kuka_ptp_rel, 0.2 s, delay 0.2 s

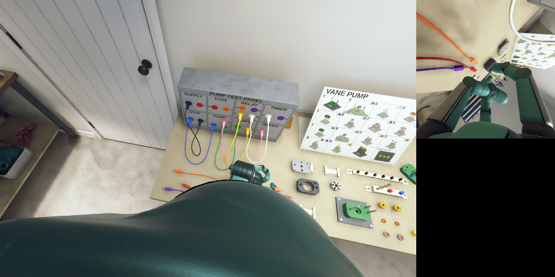R joints 3 -9 108 -9 -92 51, 399 -124 934, 44 -64 -63, 36 -52 77, 35, tips 0 30 107, 20 12 153, -21 12 152. Torso joints 836. Base. Head 18 61. Camera 92 21 1713, 47 15 -87, 32 -95 0

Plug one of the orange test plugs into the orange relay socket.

PTP_REL {A1 1.90, A2 1.89, A3 -5.05, A4 -0.33, A5 2.97, A6 1.80}
GRIP(34.0)
